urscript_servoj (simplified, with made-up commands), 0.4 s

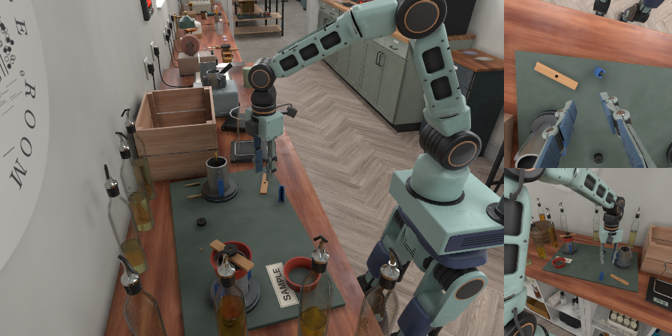R joints -1 21 -21 101 9 59 -50, 489 -126 126, 1 0 -100, -46 89 0, 43. Torso joints 444. Base. Camera 629 699 691, -10 -83 -56, -99 15 -3
servoj([-0.0187, 0.3702, -0.3592, 1.7548, 0.1528, 1.0380, -0.8775])
rq_move(176)
set_torso([0.444])
set_base([0.000, 0.000, 0.0000])

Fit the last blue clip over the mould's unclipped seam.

servoj([0.0552, 0.2933, -0.2651, 1.8799, 0.1008, 0.9835, -1.3618])
